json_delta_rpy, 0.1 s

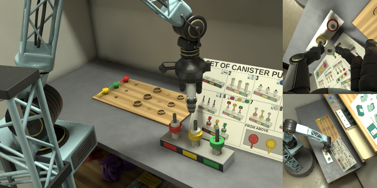R 376 -393 1040, 1 1 -100, 96 27 1, 27, tips 0 -26 175, 30 107 171, 0 24 178, -30 96 176. Camera -602 -660 1637, 80 37 -48, 37 -92 -10

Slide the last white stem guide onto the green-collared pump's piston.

{"arm": {"position": {"x": -8.5, "y": -20.6, "z": 0.1}, "grip": 0.08}}
